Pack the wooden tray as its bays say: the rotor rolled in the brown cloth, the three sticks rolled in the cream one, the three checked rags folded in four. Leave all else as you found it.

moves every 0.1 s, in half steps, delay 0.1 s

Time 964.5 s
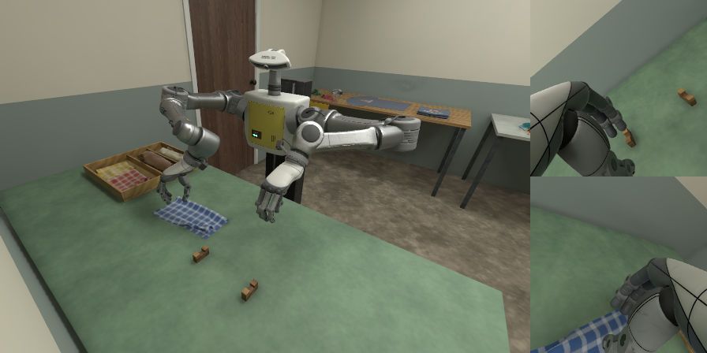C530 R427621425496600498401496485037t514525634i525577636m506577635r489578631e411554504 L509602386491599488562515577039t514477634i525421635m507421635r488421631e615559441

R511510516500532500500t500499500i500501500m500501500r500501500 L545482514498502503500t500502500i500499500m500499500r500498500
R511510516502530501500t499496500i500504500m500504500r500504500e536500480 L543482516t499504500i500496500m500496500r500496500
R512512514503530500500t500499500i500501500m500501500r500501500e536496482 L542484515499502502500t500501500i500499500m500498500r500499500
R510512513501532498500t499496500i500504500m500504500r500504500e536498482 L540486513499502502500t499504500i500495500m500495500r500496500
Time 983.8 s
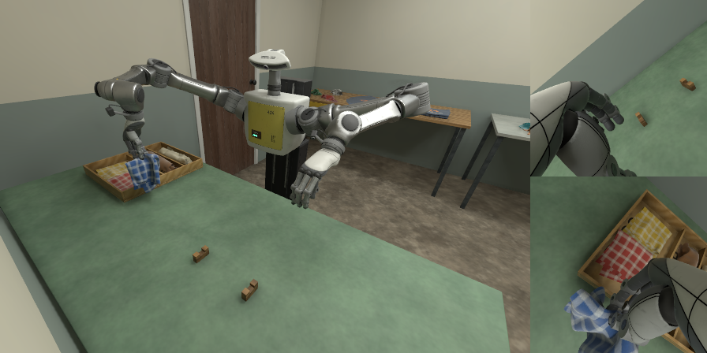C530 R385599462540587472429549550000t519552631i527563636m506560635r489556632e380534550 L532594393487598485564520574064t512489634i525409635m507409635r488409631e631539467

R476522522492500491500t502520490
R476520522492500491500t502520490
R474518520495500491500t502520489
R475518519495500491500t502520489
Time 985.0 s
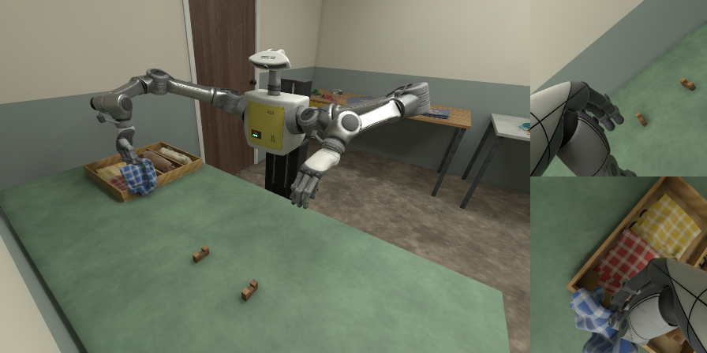C530 R371611472554574461436567537000t519552631i527563636m506560635r489556632e370546569 L532594394487598485564520574064t512489634i525409635m507409635r488409631e631539467

R478512519491496495500t502520490
R481512518491496495500t502520490
R479512517492496497500t502520490
R479512517491496498500t502520490
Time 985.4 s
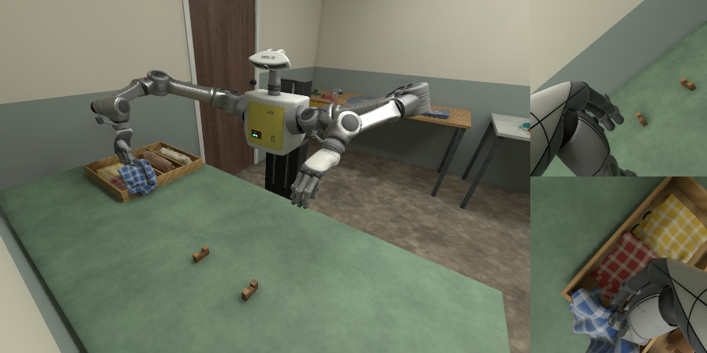C530 R366614475558570458437571531000t519552631i527563636m506560635r489556632e369548574 L532594394487598485564520574064t512489634i525409635m507409635r488409631e631539467

R481512515491496498500t502520489
R482510517491496498500t502520489
R482510517493494500500t502520490
R482510517493494500500t502520490
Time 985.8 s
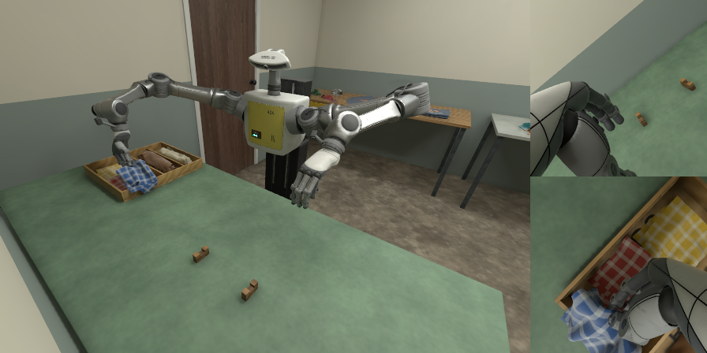C530 R362616478560567456437574525000t519552631i527563636m506560635r489556632e368551579 L532594394487598485564520574064t512489634i525409635m507409635r488409631e631539467

R481510515492496501500t502520490
R482508514492496501500t502520490
R482508514492494501500t502520489
R482506514492494501500t502520489m500491496
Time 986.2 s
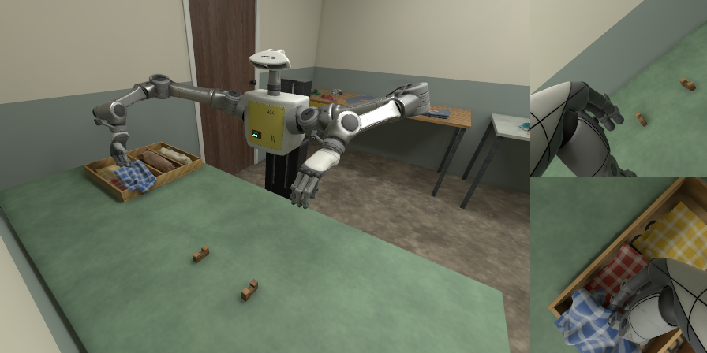C530 R358619481562564455436575518000t519552631i527563636m506560635r489556632e367554583 L532594394487598485564520574064t512489634i525409635m507409635r488409631e631539467

R482508517493496500500t502520489
R486506512494498501500t502520490
Rt502520490
Rt502520490r500499500
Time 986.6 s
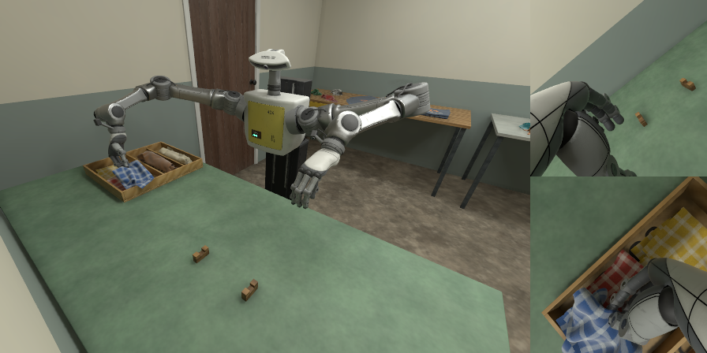C530 R354620484563562454435575512000t519552631i527563636m506560635r489556632e366556586 L532594394487598484564520574064t512489634i525409635m507409635r488409631e631539467

R502498501500500500500t502520490
Rt502520489
Rt502520489
Rt502520490
Rt502520490
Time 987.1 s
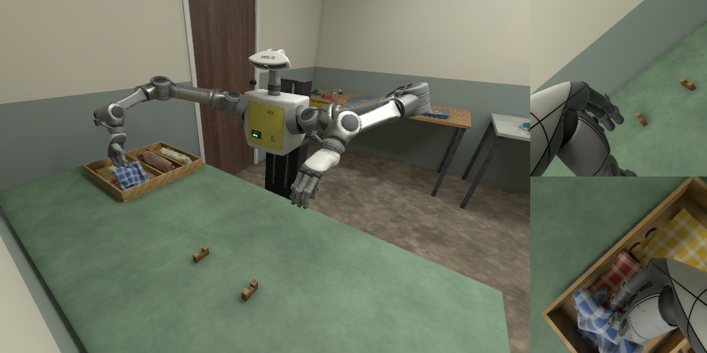C530 R354621484563562454435575512000t519552631i527563636m506560635r489555632e366556587 L532594394487598484564520574064t512489634i525409635m507409635r488409631e631539467

Rt502520490
Rt502520490
Rt502520489
Rt502520489
Rt502520489
Rt502520490
Rt502520490
Rt502520490
Rt502520490
Rt502520489
Rt502520489
Rt502520489
Rt502520490
Rt502520490
Rt502520490
Rt502520490
Rt502520489
Rt502520489
Rt502520489
Rt502520490
Rt502520490
Rt502520490
Rt502520490
Rt502520489
Rt502520489
Rt502520489
Rt502520490
Rt502520490
Rt502520490
Rt502520490
Rt502520489
Rt502520489
Rt502520489
Rt502520490
Rt502520490
Rt502520490
Rt502520490
Rt502520489
Rt502520489
Rt502520489
Rt502520490
Rt502520490
Rt502520490
Rt502520490
Rt502520489
Rt502520489
Rt502520489
Rt502520490
Rt502520490
Rt502520490
Rt502520490
Rt502520489
Rt502520489
Rt502520489
Rt502520490
Rt502520490
Rt502520490
Rt502520490
Rt502520489
Rt502520489
Rt502520489
Rt502520490
Rt502520490
Rt502520490
Rt502520490
Rt502520489
Rt502520489
Rt502520489
Rt502520490
Rt502520490
Rt502520490
Rt502520490
Rt502520489
Rt502520489
Rt502520489
Rt502520490
Rt502520490
Rt502520490
Rt502520490
Rt502520489
Rt502520489
Rt502520489
Rt502520490
Rt502520490
Rt502520490
Rt502520490
Rt502520489
Rt502520489
Rt502520489
Rt502520490
Rt502520490
Rt502520490
Rt502520490
Rt502520489
Rt502520489
Rt502520489
Rt502520490
Rt502520490
Rt502520490
Rt502520490
Rt502520489
Rt502520489
Rt502520489
Rt502520490
Rt502520490
Rt502520490
Rt502520490
Rt502520489
Rt502520489
Rt502520489
Rt502520490
Rt502520490
Rt502520490
Rt502520490
Rt502520489
Rt502520489
Rt502520489
Rt502520490
Rt502520490
Rt502520490
Rt502520490
Rt502520489
Rt502520489
Rt502520489
R500496503t502520490
R493494510t502520490
R486492515501500498500t502520490
R481494518t502520490
R481494518501502498500t502520489
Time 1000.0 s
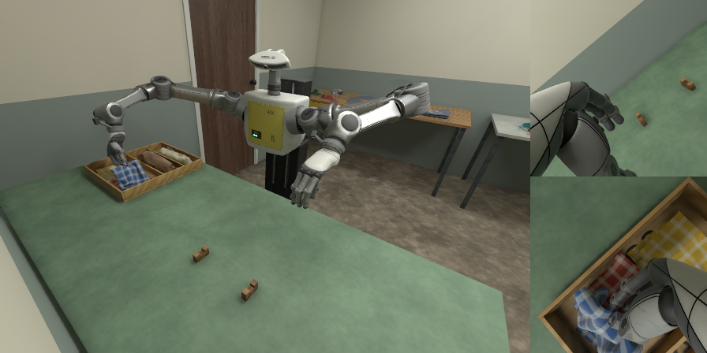C530 R352620486564562454436575513000t519552631i527564636m506560635r489555632e367556587 L532594394487598484564520574064t512489634i525409635m507409635r488409631e631539467

R481494518t502520489
R482494517t502520489
R482496517501500498500t502520490
R482498517503502500500t502520490
